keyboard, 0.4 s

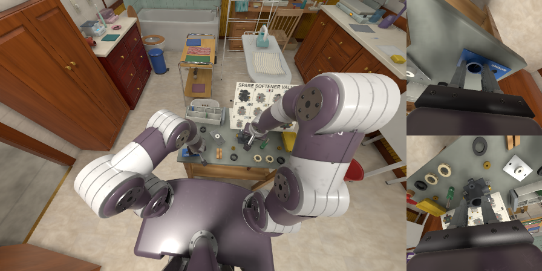R 243 593 368, 13 94 32, -93 0 37, 32. L -46 747 360, -10 94 32, -95 0 -30, 36. Base. Camera 772, 0 85 53, 100 0 0

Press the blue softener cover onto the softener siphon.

L> d1 r28 w16 e1 x10
